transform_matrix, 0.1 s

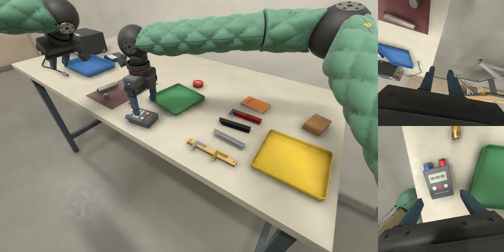R 697 133 78, 0 0 -100, 88 -47 0, 88. L 803 436 186, 36 53 -77, -83 56 0, 30. Camera 148 1 439, 77 -3 -64, -4 -100 0
right matrix: 0.466 0.885 0.000 0.697 0.885 -0.466 -0.002 0.133 -0.001 0.001 -1.000 0.078; gripper: 0.088
left matrix: -0.430 -0.829 0.358 0.803 -0.636 0.559 0.532 0.436 -0.641 0.001 -0.767 0.186; gripper: 0.030

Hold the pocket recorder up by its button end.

right matrix: 0.466 0.885 0.000 0.697 0.885 -0.466 -0.002 0.131 -0.001 0.001 -1.000 0.068
left matrix: -0.430 -0.829 0.358 0.803 -0.636 0.559 0.532 0.436 -0.641 0.001 -0.768 0.186
